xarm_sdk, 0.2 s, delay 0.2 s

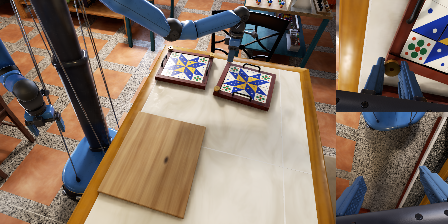R 312 -68 1022, 0 0 -100, 0 100 0, 94. L 64 816 1084, 0 0 -100, 90 -43 0, 27. Base. Camera 990 280 1793, -65 15 -74, 21 98 1
right.set_servo_cartesian([311.7, -68.0, 1022.2, -180.0, 0.0, -180.0])
right.set_gripper_position(850)
left.set_servo_cartesian([64.4, 816.1, 1084.3, 179.8, -0.2, 64.6])
left.set_gripper_position(241)
base.move(0.0, 0.0, 0.0)

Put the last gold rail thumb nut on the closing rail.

right.set_servo_cartesian([311.6, -68.3, 1022.2, -180.0, 0.0, -180.0])
left.set_servo_cartesian([64.8, 815.8, 1080.7, 179.8, -0.1, 64.5])
left.set_gripper_position(156)
